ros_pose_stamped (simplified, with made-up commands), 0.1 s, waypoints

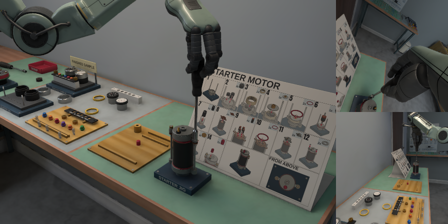R 749 104 330, 0 1 -100, 61 -79 0, 26, tips 18 41 149, 27 82 150, 5 90 150, -16 63 143. Base. Camera 764 -689 580, -10 90 -42, 99 11 -1
pose: {position: {x: 0.7493, y: 0.1039, z: 0.3304}, orientation: {x: -0.946, y: -0.323, z: -0.001, w: 0.003}}
gripper: {position: 0.0264}
thumb: {thumb_x: 0.0175, thumb_y: 0.0407, thumb_z: 0.1488}
index: {index_x: 0.0272, index_y: 0.0822, index_z: 0.1500}
middle: {middle_x: 0.0051, middle_y: 0.0902, middle_z: 0.1496}
ring: {ring_x: -0.0157, ring_y: 0.0633, ring_z: 0.1435}
base: {forward: 0.0000, left: 0.0000, turn_left: 0.000}

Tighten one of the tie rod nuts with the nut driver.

pose: {position: {x: 0.7451, y: 0.1040, z: 0.3300}, orientation: {x: -0.900, y: -0.437, z: -0.001, w: 0.003}}
gripper: {position: 0.0273}
thumb: {thumb_x: 0.0174, thumb_y: 0.0402, thumb_z: 0.1485}
index: {index_x: 0.0272, index_y: 0.0823, index_z: 0.1498}
middle: {middle_x: 0.0058, middle_y: 0.0906, middle_z: 0.1496}
ring: {ring_x: -0.0157, ring_y: 0.0627, ring_z: 0.1435}
